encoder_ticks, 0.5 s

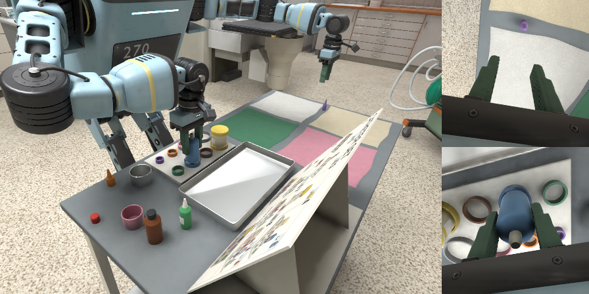R joints 96 34 -89 118 71 -90 85, 395 -109 72, -1 0 -100, -1 -100 0, 40. L joints 107 69 -86 70 89 -84 1, 514 576 135, 0 0 -100, -1 -100 0, 40. Torso joints 412. Base. Camera 837 -552 472, -51 67 -54, 78 62 3
3139,2430,1041,3392,2855,1028,3016,40,3267,2834,1065,2847,3057,1090,2057,40,412,0,0,2048

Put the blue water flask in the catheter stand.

3123,2428,1031,3381,2834,1042,3010,36,3267,2833,1065,2845,3057,1090,2056,40,412,0,0,2048
